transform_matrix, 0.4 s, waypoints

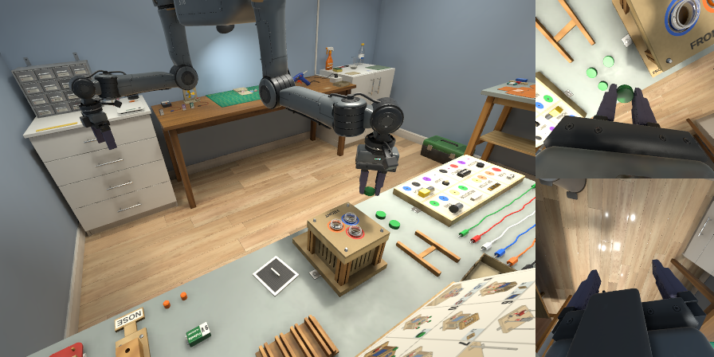R 392 -314 173, 0 0 -100, 0 -100 0, 94. L 57 595 141, 1 -1 -100, 44 -90 1, 29. Base. Camera 664 773 565, -62 -57 -54, -65 76 -5
right matrix: 1.000 0.000 0.000 0.392 0.000 -1.000 0.000 -0.314 0.000 0.000 -1.000 0.173; gripper: 0.094
left matrix: 0.900 0.436 0.005 0.057 0.436 -0.900 -0.008 0.595 0.001 0.009 -1.000 0.141; gripper: 0.029
base: 0.000 0.000 0.000

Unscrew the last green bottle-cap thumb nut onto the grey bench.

right matrix: 1.000 0.000 0.000 0.393 0.000 -1.000 0.000 -0.314 0.000 0.000 -1.000 0.174
left matrix: 0.931 -0.364 -0.001 0.040 -0.364 -0.931 -0.002 0.600 0.000 0.002 -1.000 0.085; gripper: 0.019
base: 0.000 0.000 -0.001
